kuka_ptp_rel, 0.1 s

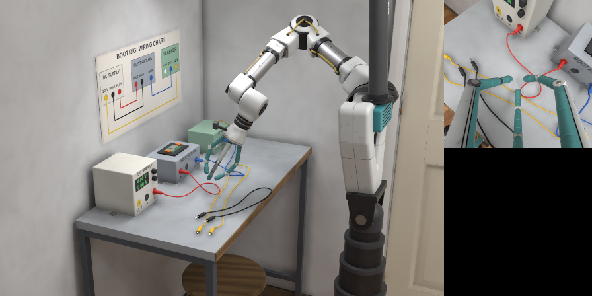R joints 124 30 -126 117 -104 45 -10, 538 -9 84, 43 23 -87, 25 -96 -13, 29, tips 0 -21 200, 18 10 199, -18 11 200. Torso joints 302. Base. Camera -356 1669 914, 42 -83 -36, -89 -45 -1

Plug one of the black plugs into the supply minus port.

PTP_REL {A1 -0.98, A2 -1.07, A3 0.85, A4 -1.84, A5 3.96, A6 -0.27, A7 -9.49}
GRIP(29.2)
